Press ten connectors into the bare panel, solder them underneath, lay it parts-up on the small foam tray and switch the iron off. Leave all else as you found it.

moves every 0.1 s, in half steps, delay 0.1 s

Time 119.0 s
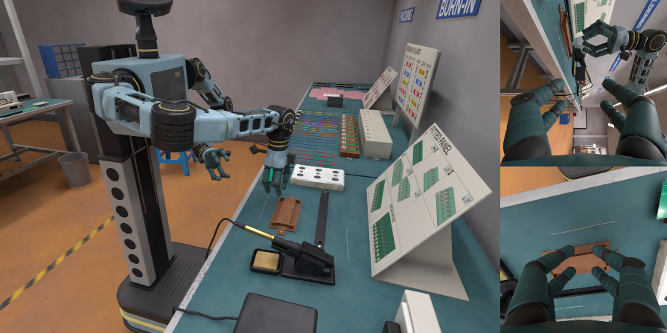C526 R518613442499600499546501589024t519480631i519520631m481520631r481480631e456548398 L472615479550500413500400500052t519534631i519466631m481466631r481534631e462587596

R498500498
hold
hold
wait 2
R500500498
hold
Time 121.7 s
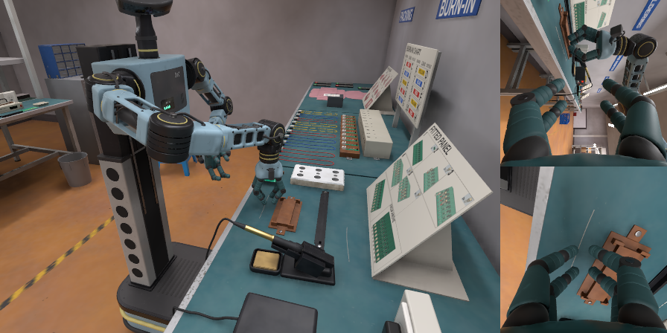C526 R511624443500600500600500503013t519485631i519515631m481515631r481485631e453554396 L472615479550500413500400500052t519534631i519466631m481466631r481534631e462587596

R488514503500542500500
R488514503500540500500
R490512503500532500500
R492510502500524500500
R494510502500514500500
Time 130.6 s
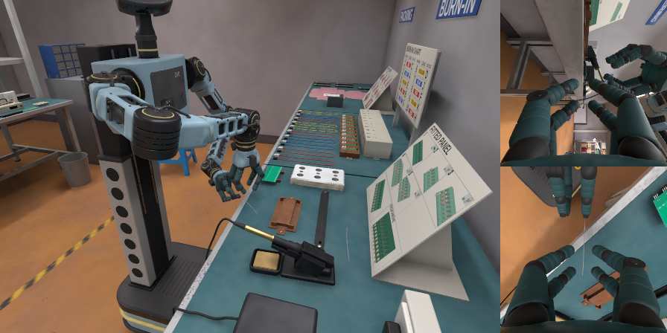C526 R494616450500600500587500549024t519480631i519520631m481520631r481480631e448549390 L482632463545500411500400500012t519514631i519486631m481486631r481514631e466596579

L507498484
L505498488
L502498492
L500498496
L500498498
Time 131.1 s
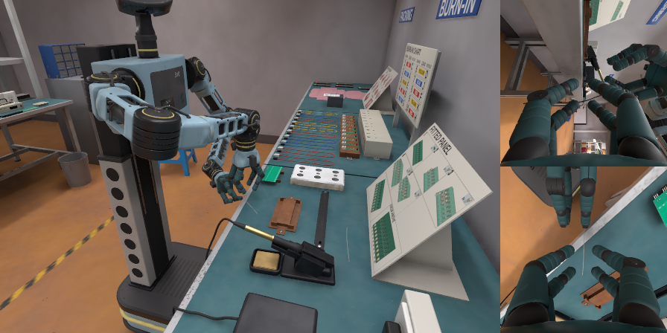C526 R494616450500600500587500549024t519480631i519520631m481520631r481480631e448549390 L484632460545500411500400500012t519514631i519486631m481486631r481514631e467597577

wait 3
L498500500
hold
hold
L498500502
hold
hold
L498500500t500495500i500505500m500505500r500495500
hold
Lt500494500i500505500m500505500r500495500
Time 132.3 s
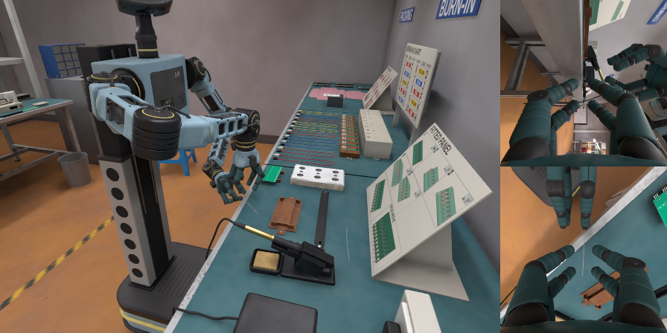C526 R494616450500600500587500549024t519480631i519520631m481520631r481480631e448549390 L484632460545500411500400500008t519512631i519488631m481488631r481512631e467597577

Lt500494500i500505500m500505500r500495500
Lt500495500i500505500m500505500r500495500
Lt500498499i500502499m500502499r500498499
hold
hold
hold
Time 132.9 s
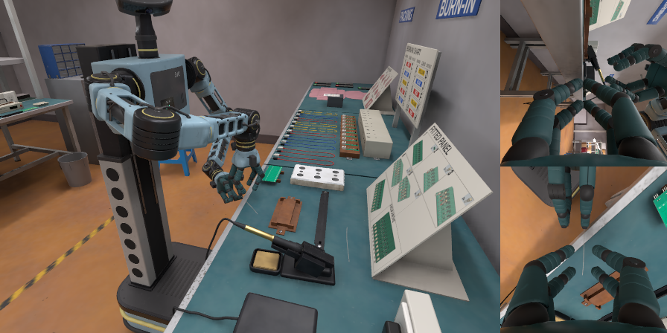C526 R494616450500600500587500549024t519480631i519520631m481520631r481480631e448549390 L484632460545500411500400500000t519506631i519492631m481493631r481508631e467597577

hold
R495476490 L498496500
R491450479 L498494500
R488422465 L498492502
R482410455 L498490502
R479406439 L498490500
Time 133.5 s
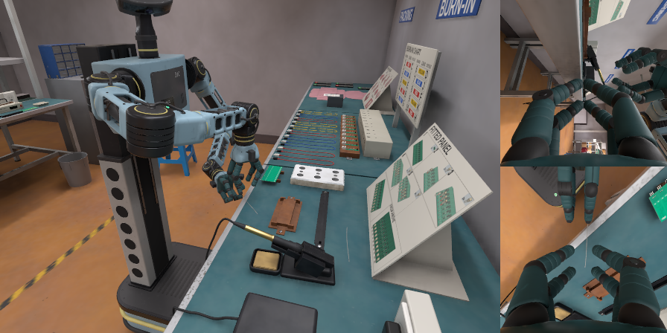C526 R493607446501600500587499549024t519480631i519520631m481520631r481480631e444544385 L484631460545500411500400500000t519506631i519492631m481493631r481508631e467597577

R476412427 L498490500
R473420416e434464460 L498492500502500500500e500500500
R469428410 L498492500504500500500
R467432408 L500490500506500502500
R469436410 L500486502508500504500
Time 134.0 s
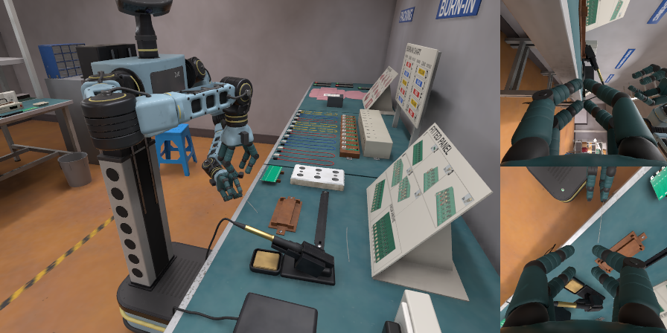C526 R487589428501600501587499549024t519480631i519520631m481520631r481480631e428537376 L484629460545502411501400498000t519506631i519492631m481493631r481508631e467596578

R474444422 L502482502514500507500
R479458441 L500476500518500507500
R488474465 L502470498520500509500
L500466496521500511500
L502462494525500513500
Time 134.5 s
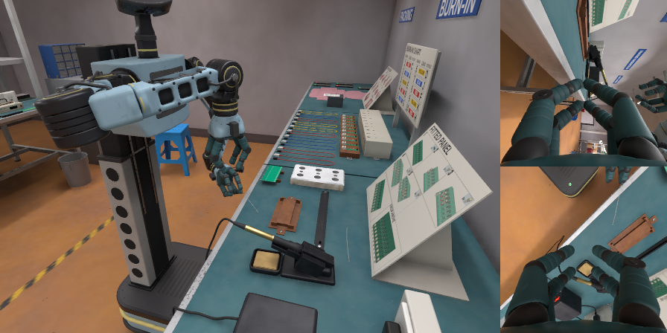C526 R483579414501600501587499549024t519480631i519520631m481520631r481480631e419536373 L484625460545515412506401487000t519506631i519492631m481493631r481508631e468594581

L502460492527500516500
L503458490529500516500
L503458490529500516500
L501460490527502514500
L500464492523502511500
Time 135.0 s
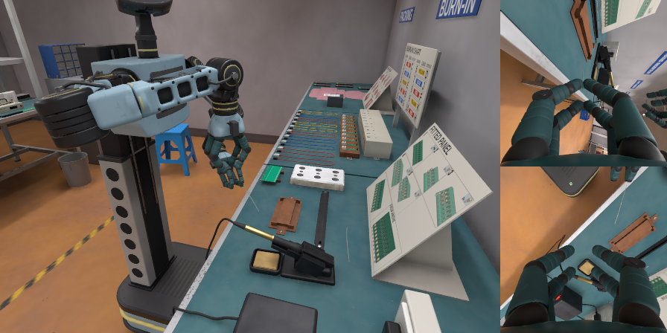C526 R483579414500600500587500549024t519480631i519520631m481520631r481480631e419536373 L485616458542538418517407467000t519507631i519492631m481493631r481508631e479589577

L500472494516502507500
L500480498
Li500502499
hold
hold
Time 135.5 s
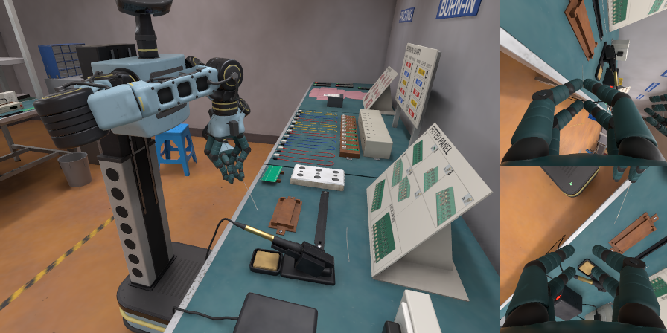C526 R483579414500600500587500549024t519480631i519520631m481520631r481480631e419536373 L485612457540547421521412458000t519507631i519492631m481493631r481508631e483586574

hold
hold
hold
hold
R498498504
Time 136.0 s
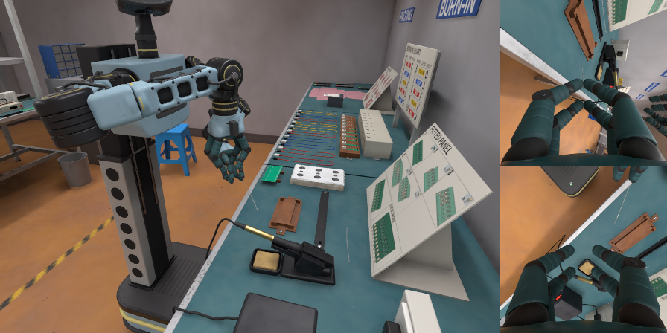C526 R483579414500600500587500549024t519480631i519520631m481520631r481480631e419536373 L485612457540547421521411458000t519507631i519492631m481493631r481508631e483586574

hold
hold
hold
R509502488502492502500t500495500i500505500m500505500r500495500 L506490498
R519506475504482506500 L518482499
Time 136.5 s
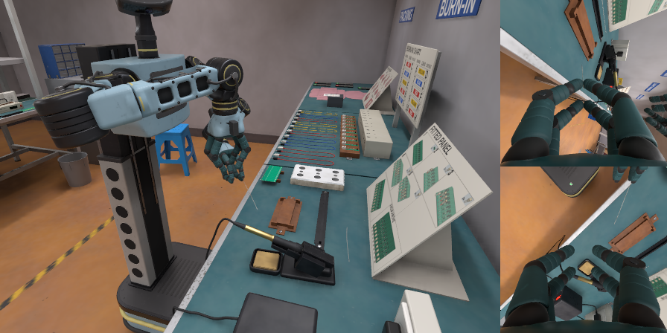C526 R483579414500600500587500550024t519480631i519520631m481520631r481480631e419536373 L486612457540547421521412458000t519507631i519492631m481493631r481508631e483586574

R532512458506472508500 L530474506500504500500
R541514448505466510500 L537474520500510500500
R547514445508462508500m500501500 L540480544500518500500
R547514445507460510500 L538488566500526500500
R547514443508460508500e543496516 L536494580498530500500
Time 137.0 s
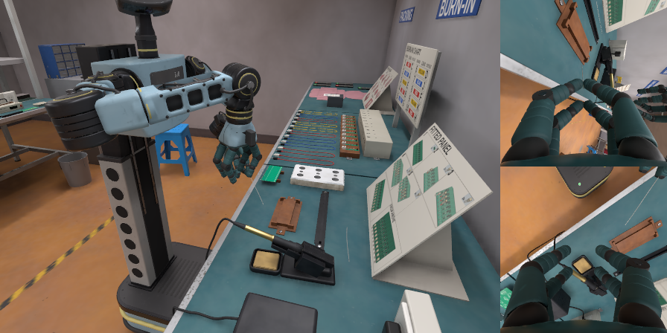C526 R491582404492600505573502568033t519475631i519525631m481524631r481475631e425537375 L493607461534547418518412457000t519507631i519492631m481493631r481508631e487576583

R547514443508460508500e545498519 L535498586498532500500
R547514441508460508500 L533498588498534500500
R545516442505460510500 L533500586500534500500
R543514446506462508500 L532498578498532502500
R539514450504466508500 L532496570498526502500
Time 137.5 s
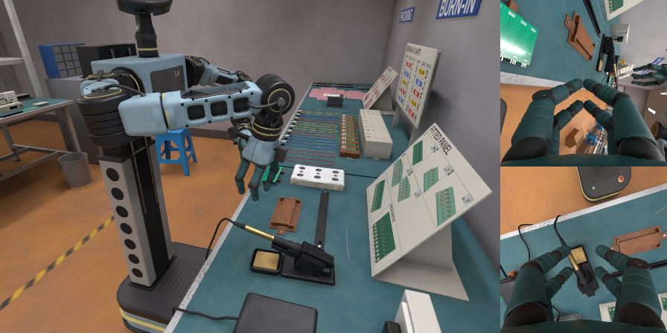C526 R501585391482598508548502588034t519475631i519525631m481525631r481475631e437537380 L499607479512546412506411454000t519507631i519492631m481493631r481508631e486552599

R535518454504468506500 L536496570498524500500e521376489
R531532456504468506500 L540496576498526498500e504408498
R522546463504472506500 L537500584500532500500e489450509
R507556478502482504500 L533504588504534500500e483480515
R494552494 L529506588504534500500e483498517
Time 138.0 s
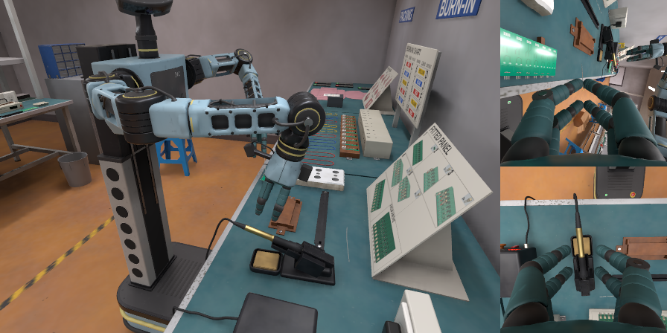C526 R509592381474596508526499596034t519475631i519525631m481525631r481475631e447540388 L507605495494543410497410457000t519507631i519492631m481493631r481508631e485535601

R490532499 L529506582504532500500e487510513
R492512502 L526504572502528500500e494516508
L521506559502524500500e500518502
L516510545502518500500e504518498
L509518527
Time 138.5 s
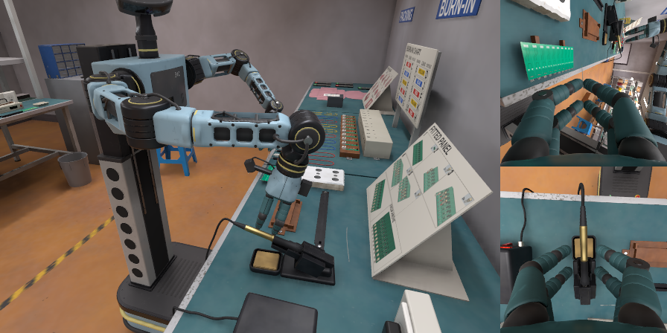C526 R508597380473596507524500597034t519475631i519525631m481525631r481475631e446542387 L513606511476544414487410458000t519507631i519492631m481493631r481508631e483538604

L503520514502506500500
L500514504
hold
hold
hold
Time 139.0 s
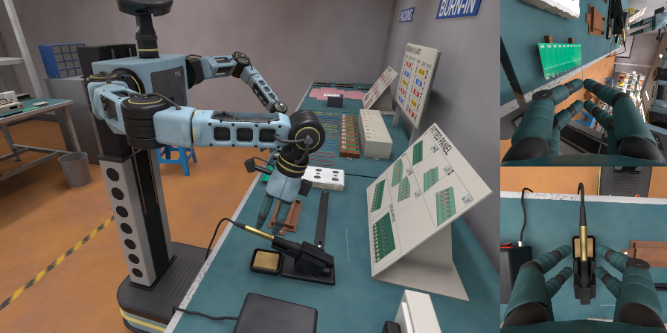C526 R508597380473596507525500597034t519475631i519525631m481525631r481475631e446542387 L514609514472545415486410458000t519507631i519492631m481493631r481508631e484539603

hold
hold
hold
R496500498
hold
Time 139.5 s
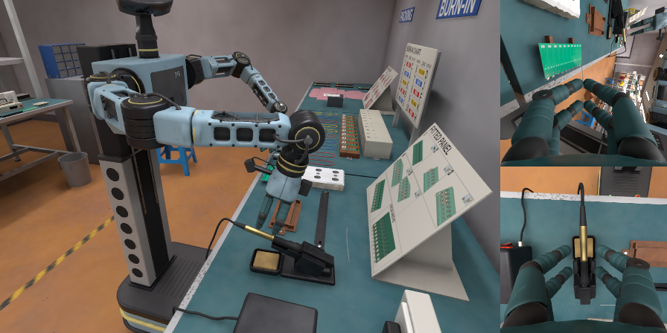C526 R508597380473596507525500597034t519475631i519525631m481525631r481475631e446542387 L514609514472545415486411458000t519507631i519492631m481493631r481508631e484539603

hold
hold
R494520504500498498500
R490540507
R488546507500496498500
